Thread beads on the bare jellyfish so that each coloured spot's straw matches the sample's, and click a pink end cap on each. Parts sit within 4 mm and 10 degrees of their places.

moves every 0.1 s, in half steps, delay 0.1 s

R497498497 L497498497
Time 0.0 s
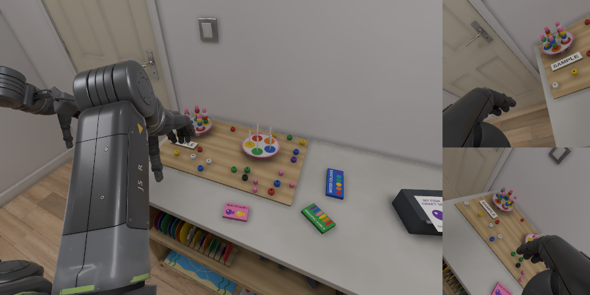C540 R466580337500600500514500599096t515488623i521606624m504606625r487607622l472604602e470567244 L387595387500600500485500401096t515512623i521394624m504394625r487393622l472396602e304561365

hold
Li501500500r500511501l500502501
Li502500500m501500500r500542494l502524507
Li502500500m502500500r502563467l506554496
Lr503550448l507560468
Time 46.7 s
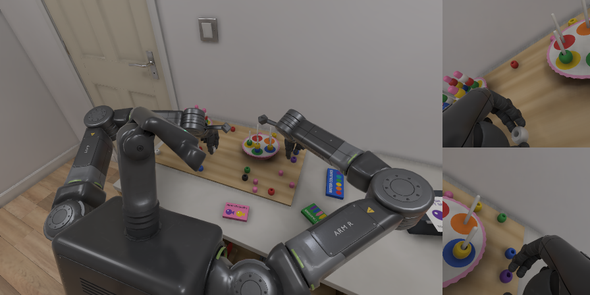C540 R559645404500600501561500580028t515525624i523569626m506569625r490539563l479539558e580598312 L484644421500600500474500404020t515471624i524436626m506436625r490460566l478460559e397598402

R481504406499506499500r500500502l500500501 L587444534501522499500t500497499
R454506414499506501500r500501501e509504457 L592450525501524499500i500501499
R432508426499504501500i500501500r500501501e502494483 L596456515501524499500e589486480
R420508440499504499500 L601462507501524499500m501501500
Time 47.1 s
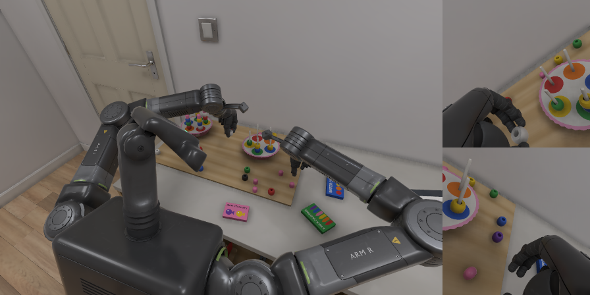C540 R556647383499600501564500577029t515525624i523568626m506569625r490540566l478539560e585601298 L503631429499600499459499409019t515471624i524437625m506436625r490460566l478460559e414595400

R414508456 L604466494504524498500t500498500
R416512468497502500500 L604480482501524499500t500495499i499502500m500503499r500500499
R435510483 L597492471501524499500t501491498i499504499m499505498r500500497l501500497
R454508491 L588502461501520499500
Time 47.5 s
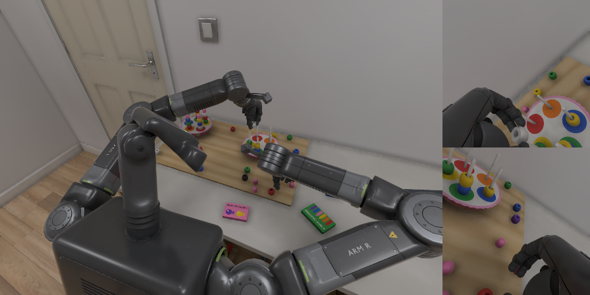C540 R539650373500600501566500575029t515525624i523569626m506569625r490540566l478539560e583598303 L526625428499600499443499418019t515470624i524437625m507436626r490460566l478460559e436594393

R476504497 L557512462501512499500r500500497
L531516471501508499500t501493499r500500497l501500498
L509512487t501494499i500502500m500503499r500500497l500500498
R497496500 L500504494r500500497l500500498
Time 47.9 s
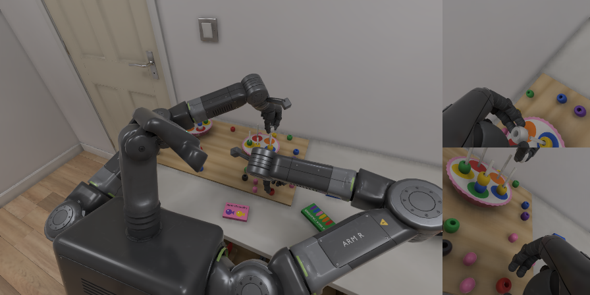C540 R534651372500600500566500575029t515525624i523569626m506569625r490540566l478539560e581597308 L540627421499600500434499425018t515470624i523437625m506437625r490460562l479460556e448596387

Lt500496499i500501500l500499498e503494497
Lt500497499m501502500r500499499
Lt500498499l500500501
R499500499 L496498499t500499500i500501500m500501500r500499502
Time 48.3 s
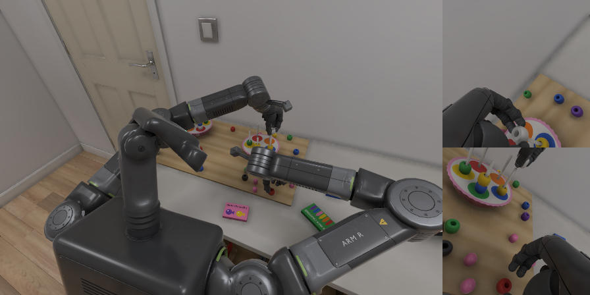C540 R533651372500600500566500575029t515525624i523569626m506569625r490540566l478539560e581597308 L541628421500600500434500425018t515470624i524437625m506437625r490460560l479459553e448596386

R499506499 L494506500l500501503
R497514497e499500501 L494514500i499500500r500500503
R499518499 L494520500l501500502
R499516499 L496522499r500500502
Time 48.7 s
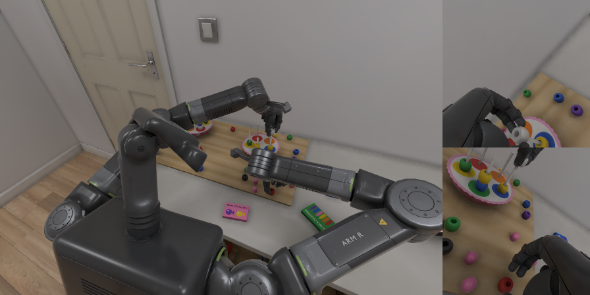C540 R534653372500600500566501575029t515525624i523569626m506569625r490540566l478539560e581597308 L540630421500600500434500425019t515471625i524437626m506437626r490459562l478460556e447597387

R497516497500502500500 L497528497t500499499m500500499l500500501
R499512499 L499534499i501500500
R499506499 L497538500r500500501l500500501
L496536499t500497500i500501500m500501500
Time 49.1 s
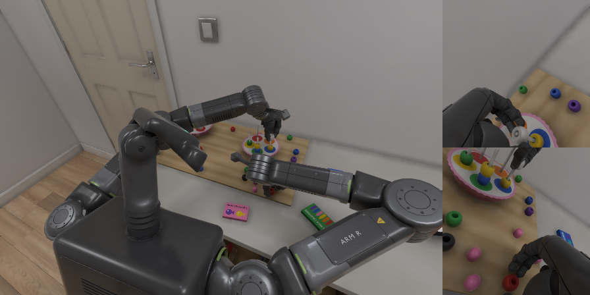C540 R534657372500600500567500574029t515525624i523569626m506569625r490540566l478539560e582598309 L540636421500600500434500425020t515471624i523436626m506437625r490459564l478460558e446600389

L497526497t500493499i499503499m500503499r500500499l501500499
L499516499r500500497l501500498
Lt500496499i500503499
Lm500502500r500500497l500500498
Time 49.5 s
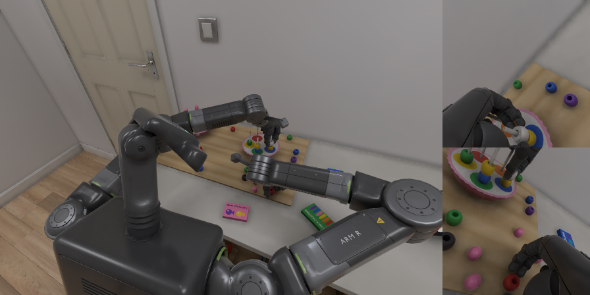C540 R534657372500600500567500574029t515525624i523569626m506569625r490540566l478539560e582599309 L540643421500600500434500425018t515470624i523437625m506438625r490459563l479460557e445604391

hold
L497498497i500501500m500501500r500500499
Lt501497499r500500501
Rt500502500i500496500m500498500 Lt500498500l500500501
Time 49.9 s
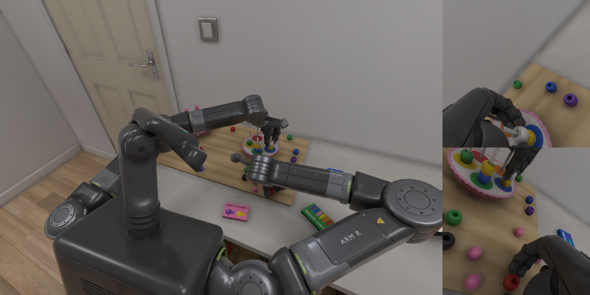C540 R534657372500600500567500574029t515525624i523569626m506569625r490540566l478539560e582599309 L540643421500600500434500425018t515470624i524437625m506438625r490459561l479460555e445604391

R497498500t500504500i500494500m500495500 Lt500499500i500501500m500501500r499500500l500500501
R497500500 L499500499t500501500i500500499m500499500r500500499l500500499
Rt500504500m500496500 Lt500501500i500499500l500500499
Rt500505499i500496499m500498499r500500499l501500499 L496494499t500502500i500498500m500498500
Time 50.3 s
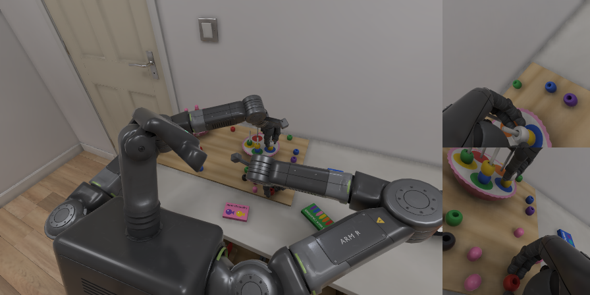C540 R534657372500600500567500574022t515528624i523564626m506565625r490540566l478539560e582599309 L540643421500600500434500425019t515471625i524436625m506438625r490459561l478460556e445604391

Rt501513497i499492498m500494498r500500497l501500497 L496472499t500503500i500497500m500497500
Rt501514496i499491497m500494497 L496446499t500504500i500496500m500495500r500500501l500500501
Rt501511497i499492498r500500497l501500497 L486420498501502499500r500500502l500500502e498460490
Rm500496499r500500497l501500497 L467410498500504500500m500497500r500501503l500500503e481454497
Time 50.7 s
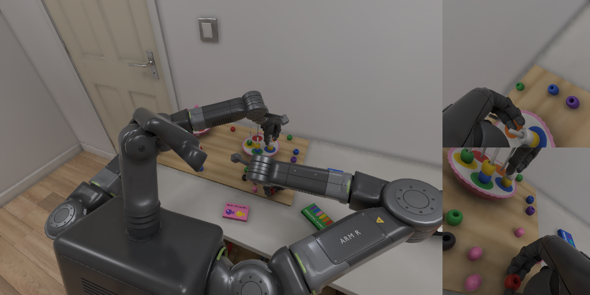C540 R534657372500600500567500574016t515531624i524562625m506562624r490540564l479539557e582599309 L540638421500600500434500425026t515474625i524433625m506434625r490459561l478460555e446601390

Rt501508498i499494499m500497500 L438422501500508500500r500501503e444462518
R497494500t501506499i499495499m500498500r500500497l500500498 L414450501500514500500
R497476503t501504499i499496499m500499500l500500498 L398478503499516499500r500500502l501500501
R499452510t501503500i499497499r500501498l500501498 L391498502499516499500l501501502
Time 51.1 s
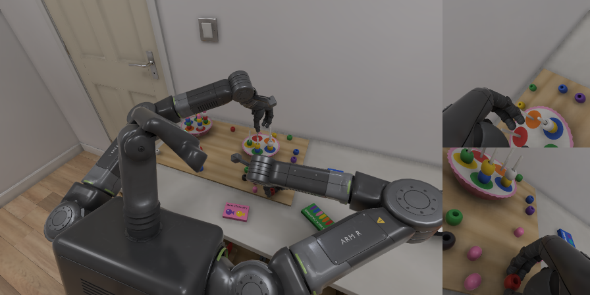C540 R534657372500600500567501574016t515531624i524562626m506562625r490540560l479539554e582598309 L528622421500600501429500430029t515475624i524432625m506431625r491461564l478460558e434593394

R502436531t501502500l500501499 L391514502499516501500l500500501
R506430556i500498499m500500499r500502501l500501501 L392524501499516501500l500500501e392524525
R509434575t500502499m500501500r500501502l500500502 L394534502499516501500
R508440585t500501499r500500503l500499503 L397538502499516501500
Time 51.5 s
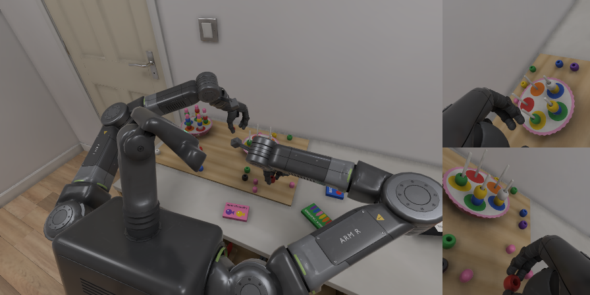C540 R535645379500600500567501574018t515529625i524562626m506562625r490541559l479540553e580594310 L505625422500600500421500439029t515476624i524432625m506431625r491460565l479461559e409597402

R510448589i499499500r500499503e470476546 L398542501499514501500
R511452590t500502500l500500502e467476546 L401544500500514500500
R511454593t500505499i499498499m500498499 L402548502500514500500
R511460593t500506499i500497499r499501498l501501499 L407550503499514501500
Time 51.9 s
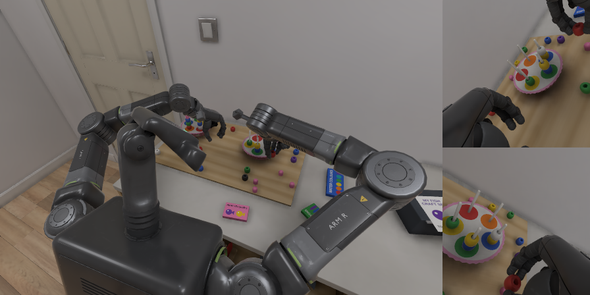C540 R537633399499600499567501575019t515529624i523562626m506564625r491541562l478540556e573588320 L483634422500600501415500448029t515476624i524432625m506431625r491460565l479461560e385606402

R513466594t500505499 L414554501499514501500e419536477
R512472596m500498500l500500498 L426554499499512499500e428532473
R511480593r500500499 L448544499500508500500
R512492586t501504499 L470532500
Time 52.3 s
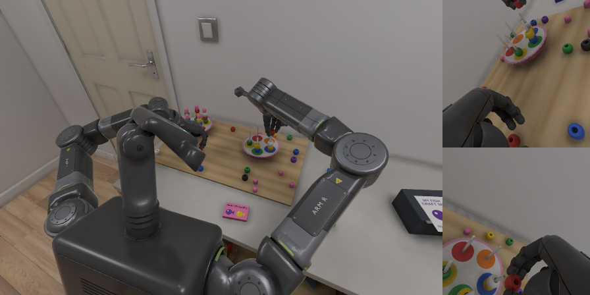C540 R540626420499600499567501575017t515530624i524562625m506563625r490541561l479540555e563587333 L464646423500600500410500457029t515476624i524432625m506431625r491460565l479461560e366614397

R511508560t501503500 L489518498499502501500
R506518532t500502500m500499500r500500501l501500501e483510522
R504512511t500501500i500499500
R501502499503500500500r500500502l501500502
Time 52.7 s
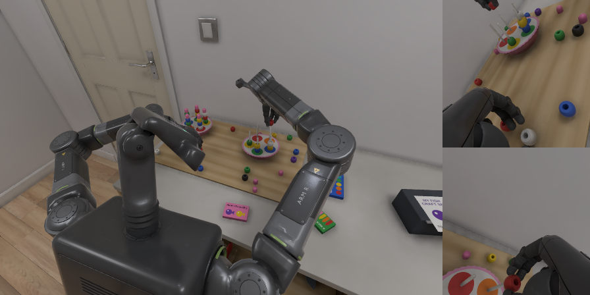C540 R541627434500600499567501575018t515529625i524562625m506563625r490541560l478540555e555589342 L460651423500600500409500459029t515476624i524432625m506431625r491460565l479461560e362617395

Rr500500502
Rl500499502
Rr500499502
R501498499t500501500m500500499
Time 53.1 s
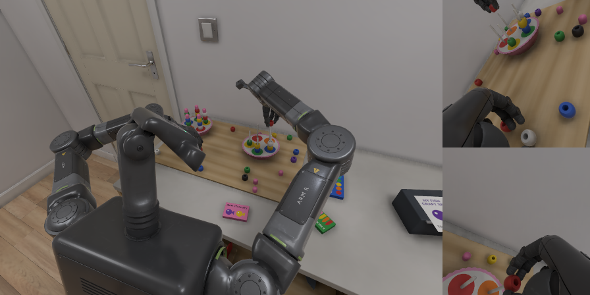C540 R541628434500600500567500575018t515529625i524562626m506563626r490541563l479539557e556589342 L460651423500600500409500459029t515476624i524432625m506431625r491460565l479461560e363617395

L501498499
hold
Rr500500501l501500501 L501498499
hold
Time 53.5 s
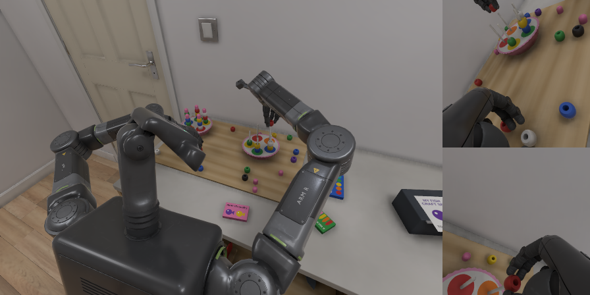C540 R542627435500600500567500575019t515529625i524562625m506563625r490540564l479539558e556589342 L460651423500600500409500459029t515476624i524432625m506431625r491460565l479461560e363617395

hold
R500506497 L501506499
R503514497 L503514500
R503520497 L504518498
R501524499 L501516499
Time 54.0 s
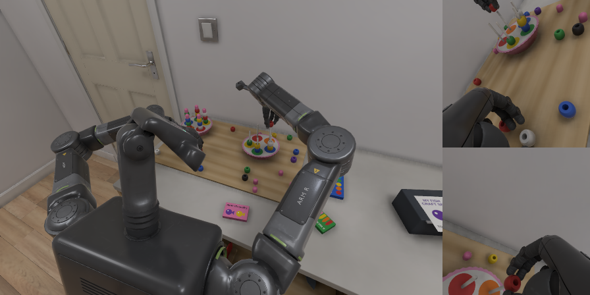C540 R542629435500600500567500575019t515529625i524562625m506563625r490540565l479539559e556590342 L460653423500600500409500459029t515476624i524432625m506431625r491460565l479461560e363618396

R500538497m500500501 L501514499
R500552497 L500512497
R500562497t500501499 L500508497
R500558497e505524507
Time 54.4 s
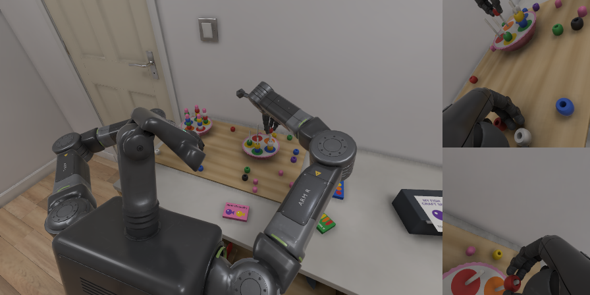C540 R542638435500600500567500575019t515529625i524562625m506564626r490540565l479539559e558594343 L461657423500600500409500459029t515476624i524432625m506431625r491460565l479461560e363619396

R500538497e502514504
R501516499e499508504
R500506497t500502500m500499499
Rt500503500
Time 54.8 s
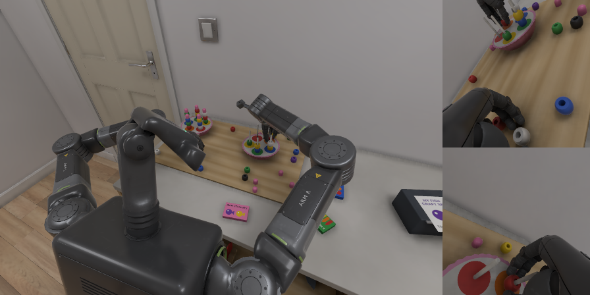C540 R542647435500600500567500575019t515529624i524562625m506564626r490540565l479539559e559597343 L460657423500600500409500459029t515476624i524432625m506431625r491460565l479461560e363619395

Rr500500499l500500499
hold
hold
Rt500501500
R503498497
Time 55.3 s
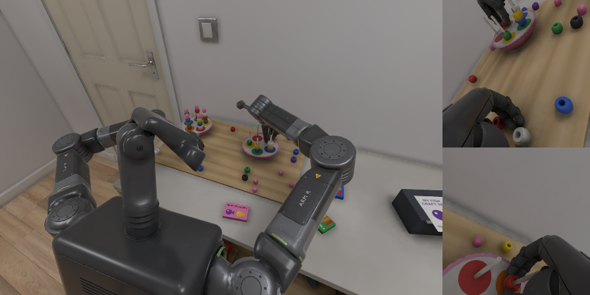C540 R542648434500600500567500575018t515529625i524562626m506563625r490540564l479539558e559597343 L460657423500600500409500459029t515476624i524432625m506431625r491460565l479461560e363619395

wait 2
Rl500500501
Rr500500501
hold
Rt500501500 L501498499t500494500i500505500m500505500
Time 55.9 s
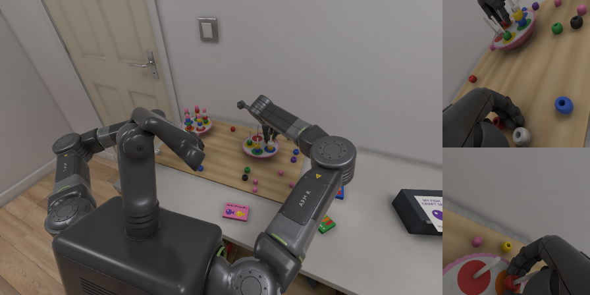C540 R542648434500600500567500575019t515529625i524562626m506563625r490540565l479539559e560597343 L460657423500600500409500459029t515476624i524432625m506431625r491460565l479461560e363619395

R500500497t500501500i500500501r500500499l500500499 L501500499
Rt500499500i500501500m500501500 Lt500499500i499501500m500501500
Rt500498500i500502500m500502500 Lt501492498i499504499m500503499r499499500l500500499
R501484499t500497500i500503499m500503500 Lt501487496i499506498m500506498r500500497l500500497
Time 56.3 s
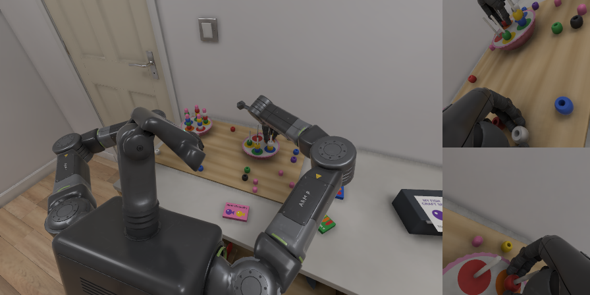C540 R542648434500600500567500575020t515528625i524563626m506564625r490540564l478539558e560598343 L461657423500600500409500459022t515471624i524435625m506435625r491460565l479461560e363620395

R501460499t500496500i500505500m500504500 Lt502484496i499508498m500508498r500500497l501500497
R497430495500496500500i500505500r500500501l501500501 Lt501487496m500506498r500500497
R492408488500492500500m500502500r500500502 Lt501489497r500500497l501499498
R487406478501484499500l500500501e500460482 Lt501492498i499505499m500504498l500500498
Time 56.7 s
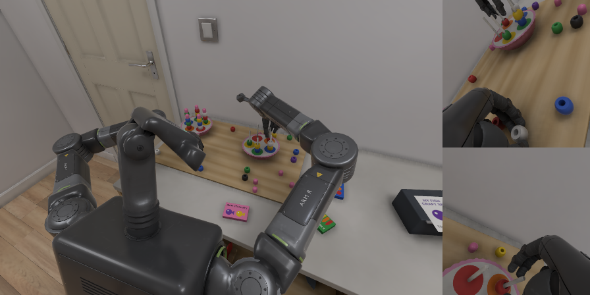C540 R542637434500600500565500576029t515524625i524568626m506568625r490540564l479539558e559595342 L461658423500600500409500459016t515467624i524437625m506437625r490460562l479461557e363620395

R480422469501472499500l500500501e510468474 L500498497t501494499i499504499m500503499r500500497l500500498
R472444462500466500500e519482469 Lt500496499i499503499m500502499r500500497l500500498
R472466459499464501500e522492472 Lt500497499i500502499m500501499r500499498l500499498
R472482462500464500500 L507486501500498500500t500498500m500501500
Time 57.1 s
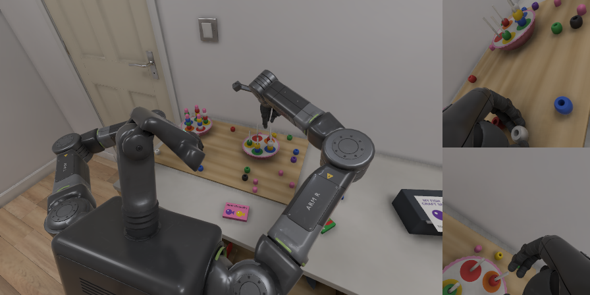C540 R537622427500600501547499588030t515524625i524569626m506568625r490540566l479539559e561588336 L460657423500600500409500459017t515469624i523437625m506437625r490460559l479460554e363619395

R472492462500464500500 L517464502500494500500t500498499i500501500m500501500r499498501l500500501
R470500458499462501500 L537446506501488499500t500496499i500502500
R470508458499462501500 L564440512501482499500t500497499
R472516459500462500500t500501500 L583440518501476501500e590456531
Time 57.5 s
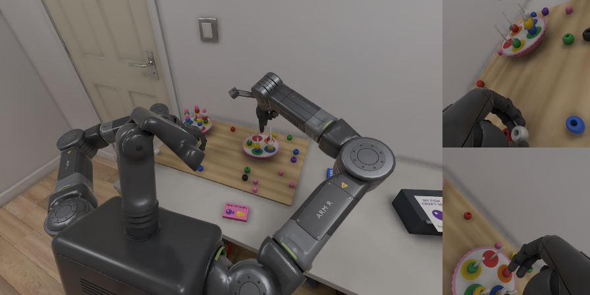C540 R530622419500600500521500598030t515524625i524569626m506568625r490540566l479539559e567589330 L466649425501600500412501453018t515469624i524436625m506436625r490458559l478460554e367617397

R471522461500464500500 L590446519501472501500t501497499r500500501e599454526
R469528459499464501500 L595452520500470500500e606460519
R469530459500462500500 L596456521500470500500t501498500l501500501e611464510
R469540459500462500500 L596460521501470499500t500497499i499502499e615466503
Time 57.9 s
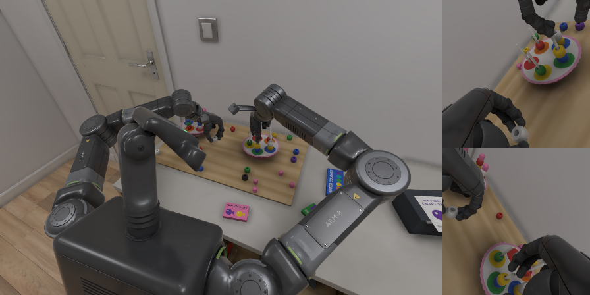C540 R524627410500600500492500600029t515525625i524569626m506568625r490540566l479539559e573593325 L487639430500600499424499435018t515469624i524437625m506436625r490459560l478460554e388607403

R469552459499464501500 L596464521503470500500t500496499l501500500e616470493
R472566462499466501500 L598470522503470500500t500495499i499503499m500502499r500500499l500500499e621476484
R475574468501470501500 L599468521501470499500t501494499m500503499e629476472
R481572476500478500500 L595474522501470499500t501493498i499504499r500499498l500499498e631482461
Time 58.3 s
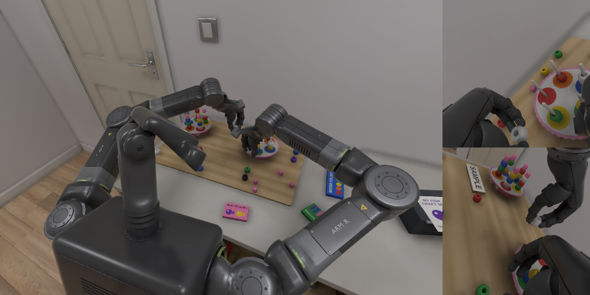C540 R518640402500600500466500594029t515525625i524569626m506568625r490540566l479539559e577601321 L509631435500600500440500420018t515469624i524437625m506436625r490459560l479460554e414600402

R488554487500488500500 L591476521501472499500r500499498e630484447
R494532495 L573484517501476499500t501494498r500499498
R496512499 L552492511503484500500t501495499
L529498507503490500500t501494499i500504499l500500499
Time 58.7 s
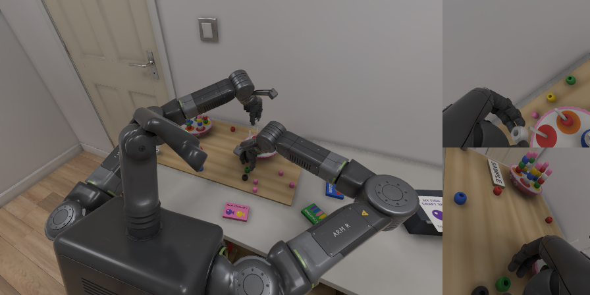C540 R516651400500600500459500591029t515525625i524569626m506568625r490540566l479539559e579607320 L527627439500600499457499410017t515469624i523437625m506437625r490457558l478459553e441596391

L510500504t500493499m500503499r500500499
hold
R499498499 Lt500494498m500502499
Lt501496499i499502500
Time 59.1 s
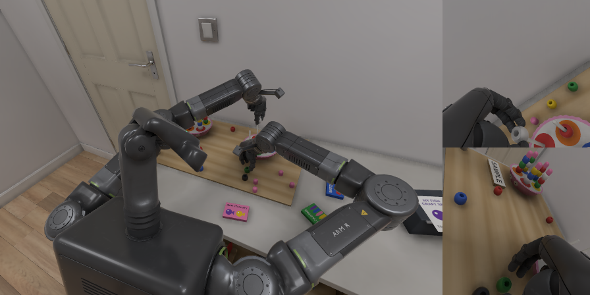C540 R516651400500600500459500591029t515525625i524569626m506568625r490540566l479539559e579607320 L530628440500600500460500408017t515468624i524437625m506437625r490458557l478459552e449597386

Lt501498499m500501500r500500502l501500501
L496498499r500501503l501501502
R497498500 L494498498t500498500r500501503l501501503
L493498496t500498500i500502500m500501500r500501503l500501503
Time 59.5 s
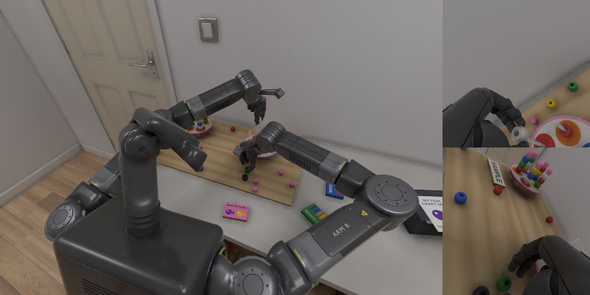C540 R516651400500600500459500591029t515525625i524569626m506568625r490540566l479539559e579607320 L530628440500600501460500408018t515469624i523437626m506436625r490458559l479460553e448597386

R496498499
Li500501500
Lt500499499i500501499m500500499r500500501l501500501
Lr500500502l501500501
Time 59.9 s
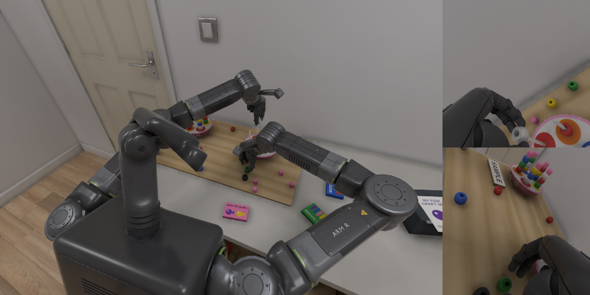C540 R516651400500600500459500591029t515525625i524569626m506568625r490540566l479539559e579607320 L530628440500600501460500408018t515470624i524437626m506436625r490459562l478460556e448597387

R497504500 L496504499t500499500l500500502
R497514500 L496514502499500499500t500497500l500500501
R497518500 L496520502t500492498i499503499m500503499r500500499
R497516500 L497522497t501490497i499504499m500504499r500500497l501500498
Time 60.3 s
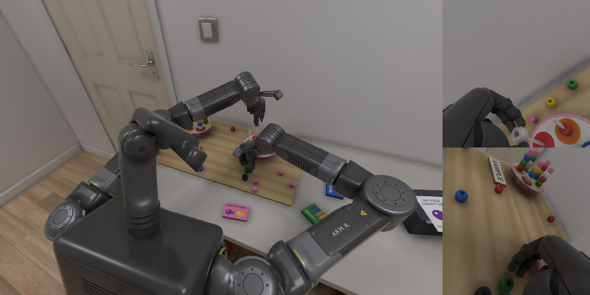C540 R515654400500600500459500591029t515525625i524569626m506568625r490540566l479539559e579608320 L530630440500600500460500408018t515470624i524437625m506436625r490459563l479460557e447598388

R499514499e499502501 L497536497t501492498m500503499
R499514499 L496554499t501494498r500500497l501499498
L496560499r500500497l500500498
L497560500t500494499m500502500l500500498
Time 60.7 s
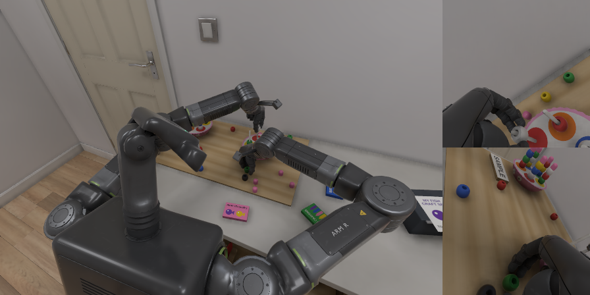C540 R515657400500600500459500591029t515525625i524569626m506568625r490540566l479539559e579609320 L529640440500600500460500408017t515469624i524437625m506437625r490459560l479460555e445602390

L499540499r500499498l500499498
L497520497t501492498
Lt501494498i500502499l500499499
R499498499 L496500499t501496499i500501500m500501500
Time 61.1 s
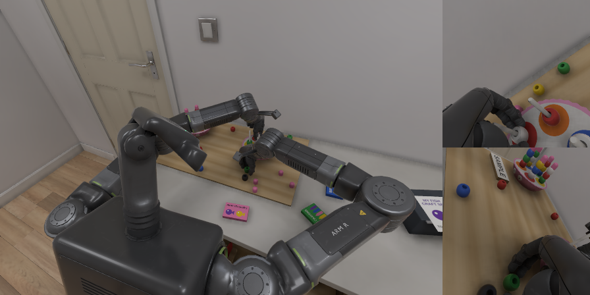C540 R515657400500600500459500591029t515525625i524569626m506568625r490540566l479539559e579609320 L530648440500600500460500408017t515469624i524437625m506437625r490458558l479459553e444607392

Lt500497500r499500501l500500501
Lr499500502l500501502
Rt500504500i500497500m500498501 Lt500497499r500500502
R497500500t500505500i500494500m500496501 Lt500499500i500501500m500501500r501500500l500500499
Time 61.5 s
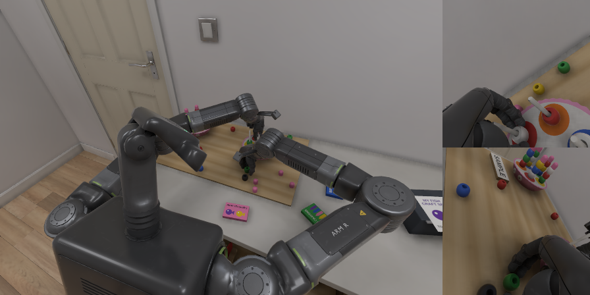C540 R516657400500600500459500591028t515525625i524569626m506568625r490540566l479539559e579609320 L530648440500600500460500408018t515470625i524437625m506437625r490458559l478459554e444607392

Rt500502499i500497500m500498500 L497500497t500500499i500499500m500499500r501500498
Rt500508498i499496499m500497498 Lt500501500i500498500r500500498
Rt500502500i500499500m500498500 L499496499t500502500i500498500m500498500
Rt500502500i499497500m500498500 L499474499t500503500i500497500m500497500
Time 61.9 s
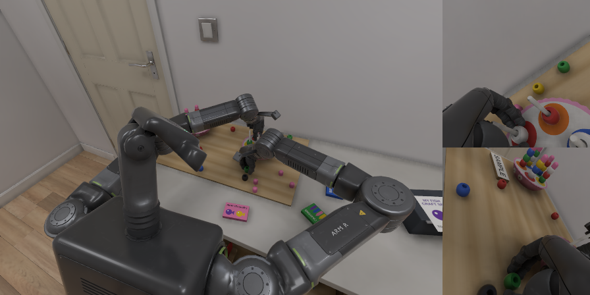C540 R516658400500600500459500591019t515530624i524564625m506565625r490540566l479539559e579609320 L529648440500600500460500408020t515471624i524435625m506436625r491458558l478459553e443607393

Rt501507498i499494499m500496499r500500498l500501498 L497448497t500504500i500496500m500496500
Rt502511497i499493498m500495498r500500497l501500497 L496426499r500500502l501501502e513462482
R497496497t501507498i499496499m500497499r500500497l501501497 L491418498t500502500m500498500l501501504e514454481
R499476499t501504499i500497499m500499500r500500497l501501498 L473432495r500501506l500501503e484466500
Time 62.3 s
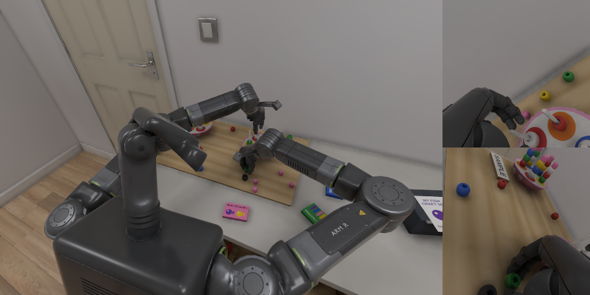C540 R515657400500600500459500591017t515531624i524563626m506563625r490540563l479539557e579609320 L529636440500600500460500408028t515474624i524431626m506432625r490458559l478460554e445602391

R501452501t501502499i500498499r500500497l500500498 L449456495
R506428508t501501499i500498499m500500499r500501498l500500498 L419480495500498500500r500501505l500500502
R512412513t501501500i499499500m500501500l500500499 L398500492500496500500r500500502
R527410524t500503500i499498500m500500499e489466506 L390514491r500500502
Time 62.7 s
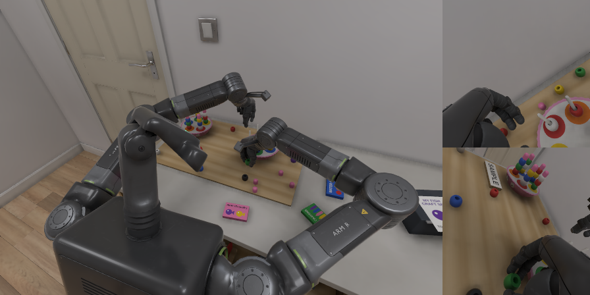C540 R517646401500600500459500591019t515530624i524563625m506563625r490540560l479540554e579606320 L516629439500600500461501408029t515475624i524431626m506431625r490460565l478461557e434597395

R540416533t501507499i499496499m500498500 L392522490l500500502e390512531
R552428544t501508498m500497499r499501498l500501499 L395530489499498501500e394514521
R561446551i500495498l500501498 L396534491499496501500e400518513
R566468555t500505499i500496499r500501498 L398540492l501500501e403524507
